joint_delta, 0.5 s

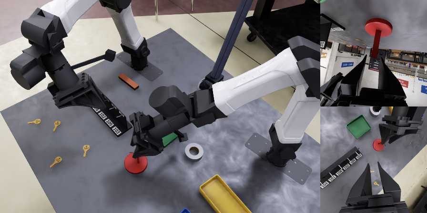R joints 10 18 79 81 60 41, 361 -133 178, -5 50 -86, 51 76 41, 22. L joints 48 2 128 -6 99 6, 369 -5 85, 67 -49 -55, 59 81 0, 36. Camera 615 300 789, -46 -40 -79, -67 74 1

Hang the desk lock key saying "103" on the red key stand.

L513379444672511506500
